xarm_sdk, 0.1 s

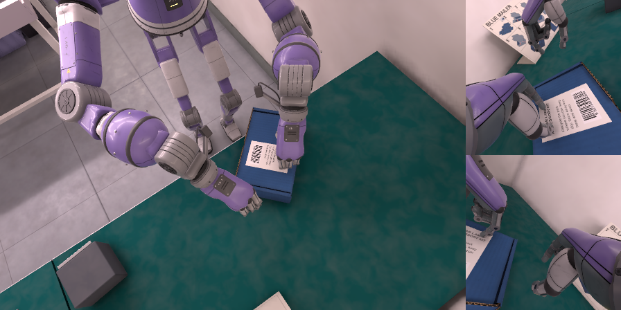R 669 -47 127, 14 10 -99, 80 58 17, 26, tips 15 18 124, 15 75 126, 7 44 74, -10 40 66. L 594 95 90, -1 0 -100, -89 45 1, 18, tips 15 -23 124, 15 -68 125, 6 -44 74, -10 -40 66. Base. Camera 841 -72 830, -39 6 -92, 39 92 -10
right.set_servo_cartesian([669.3, -46.6, 126.8, 170.2, 0.1, 126.1])
right.set_gripper_position(231)
right.move_thumb(14.9, 18.3, 124.4)
right.move_index(15.3, 75.1, 125.7)
right.move_middle(6.6, 43.7, 74.0)
right.move_ring(-9.8, 40.5, 65.7)
left.set_servo_cartesian([594.0, 94.7, 89.9, 179.3, 0.0, -116.8])
left.set_gripper_position(156)
left.move_thumb(14.8, -23.4, 124.2)
left.move_index(15.1, -68.3, 124.9)
left.move_middle(6.4, -43.7, 74.2)
left.move_ring(-10.0, -40.4, 66.4)
base.move(0.0, 0.0, 0.0)

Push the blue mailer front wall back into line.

right.set_servo_cartesian([669.8, -46.5, 126.6, 170.2, 0.1, 126.1])
right.move_thumb(14.9, 17.7, 124.7)
right.move_index(15.6, 74.9, 125.1)
right.move_middle(6.6, 43.9, 73.5)
right.move_ring(-9.8, 39.9, 65.0)
left.set_servo_cartesian([591.8, 95.2, 84.3, 178.5, 0.0, -117.1])
left.set_gripper_position(166)
left.move_thumb(14.8, -23.2, 124.4)
left.move_index(15.1, -71.3, 125.9)
left.move_middle(6.4, -43.7, 74.3)
left.move_ring(-9.9, -40.4, 66.5)
base.move(0.1, -0.1, 0.0)
